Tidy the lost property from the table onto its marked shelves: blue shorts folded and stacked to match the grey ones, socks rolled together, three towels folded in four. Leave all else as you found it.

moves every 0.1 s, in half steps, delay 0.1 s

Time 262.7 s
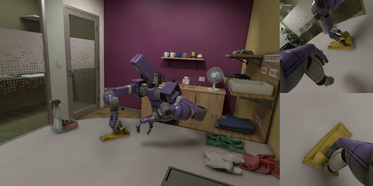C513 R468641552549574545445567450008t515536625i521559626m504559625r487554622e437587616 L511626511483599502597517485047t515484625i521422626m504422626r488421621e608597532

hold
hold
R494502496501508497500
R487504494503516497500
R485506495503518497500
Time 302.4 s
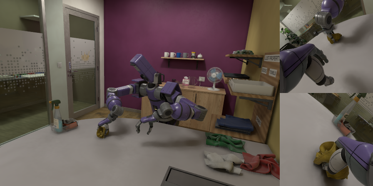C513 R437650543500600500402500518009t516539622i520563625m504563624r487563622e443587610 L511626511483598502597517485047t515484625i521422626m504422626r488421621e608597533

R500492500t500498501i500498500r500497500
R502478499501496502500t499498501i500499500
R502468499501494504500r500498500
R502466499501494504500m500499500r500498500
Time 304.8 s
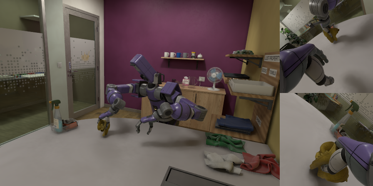C513 R438636543495600500401495510016t515532624i521563625m504563625r487559622e441579611 L511626511483598502597517485047t515484625i521422626m504422626r488421621e608597532

hold
hold
hold
hold
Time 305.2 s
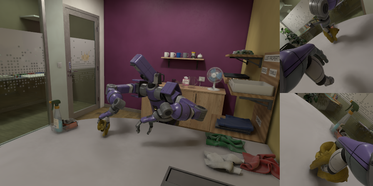C513 R438636543495600500401495510016t515532624i521563625m504563625r487559622e441579611 L511626511483598502597517485047t515484625i521422626m504422626r488421621e608597532

R506478504499490504500 L502492495500494500500
R512458509501482508500 L505484490499486498500
R513448512499478509500t500499500i501500500m500501500r500501500 L506480487499484498500
R514448514499478509500t500498500i500501500m500502500r500505500 L505480485501484497500
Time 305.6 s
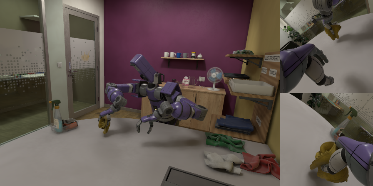C513 R439630544491600500400491501016t515532624i521563625m504563625r487559622e440576612 L512624509483599501598517491047t515484625i521422626m504422626r488421621e609596533

R513448512499478509500t500497500i500502500r500507499 L505482485501484497500
R515448512501478508500e492458520 L505482485499484498500
R515450512500478506500e497450520 L506482487500484500500
R513448512498478507500e498444524 L506480487499484498500
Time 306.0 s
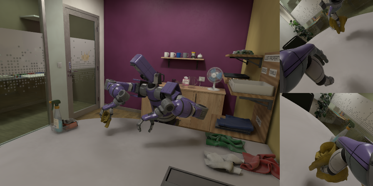C513 R442619547485599497402485485021t515529625i521565625m504565625r487566621e438569617 L513620506485599500599515503047t515484625i521422626m504422626r488421621e609595533

R513450512499478509500e496456525 L506480487499486498500
R514448514501478508500e495462527 L505484490499486498500
R514446514498476507500e494466530 L504496511501484497500
R514440514494474508500 L501508534501484497500
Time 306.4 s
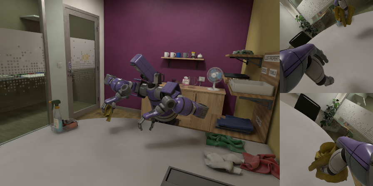C513 R445608549480598493407479469021t515528625i521565625m504565625r487566621e437559623 L514617504486599498598514514047t515484625i521422626m504422626r488421621e610593533

R514436516493472511500t499500499 L500512542501486497500
R512436517493472511500 L500516542501488497500
R512436515493472511500 L500516542501488497500
R512438515493474509500 L500514542501486497500
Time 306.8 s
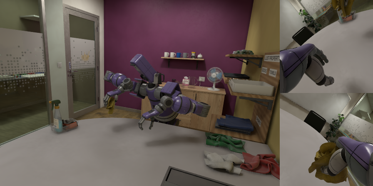C513 R447594552474595483418470452021t515528624i521565625m504565625r487566621e434553631 L514619513488599497596512524047t515484625i521422626m504422626r488421621e614591535

R512436517494472508500t500502500i500499500r501496500 L499514545501486497500
R512438517494472508500t501507499i500496499m500498500r501494500e487496541 L501514544501486497500
R514436516493472511500t501512497i500494498m500497499e484502540 L501514544501486496500
R512444515493474509500r500497500e483514531 L501512538501488496500
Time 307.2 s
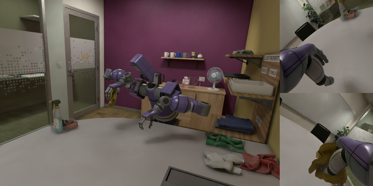C513 R450581555472592473432462438017t515532623i521563625m504564625r488562621e432550641 L515622522490599497593510535047t515484625i521422626m504422626r488421621e616590536

R505464509496484506500t500505499i500497500r500498500e489514517 L500508523
Rt500500501i500500501 L499504509500498500500
Rt500498501m500500501
Rr500498500
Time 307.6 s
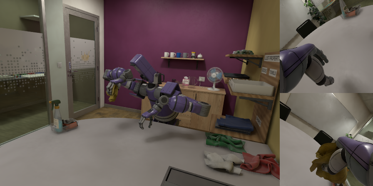C513 R451574557471590468440457433012t515535623i521562625m504562624r488560622e430552645 L515624526492600496592509539047t515484625i521422626m504422626r488421621e615591536

R500500500t500499501r500497500
R500496500t500499500e498506494 L500496500
R503486501m500499500e495514485 L500486500e498492501
R503472501e494514483 L500472500e498486501
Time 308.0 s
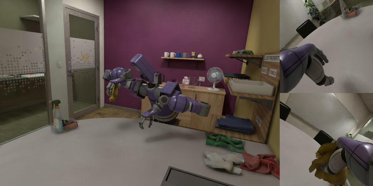C513 R451574557472591468440458433015t516532624i521562625m504562625r488558622e429552645 L515623526492600496592509539047t515484625i521422626m504422626r488421621e615590536

R500462500t499500500e498506482 L500462500e496482501
R500452500e500498483 L500452500e494476500
R500448500e503490484 L500450500e494472500
R500452500e504486488 L500452500e494472500
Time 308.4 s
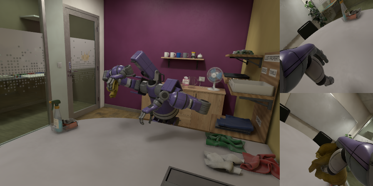C513 R452564557472591468439458433015t515531624i521562625m504561625r488557622e429554641 L515614526492600496592509539047t515484625i521422626m504422626r488421621e614586536

R500460500e503482490 L500460500e496472501
R502458499499500503500e504480492 L500458500e497470503
R500456500e504476492 L500454500e497468503
R500454500e506474494 L500452500e496466501
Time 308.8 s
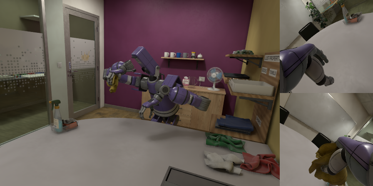C513 R452554557471590468440457433015t515531624i521562625m504561625r488557622e430550639 L515604526491600496592509539047t515484625i521422626m504422626r488421621e613580536

R500454500e506476494 L500456500e496466501
R500454500e506476494 L500456500e496466501
R500458500e506476494 L500458500e497468503
R500456500e506474494 L500456500e497466503
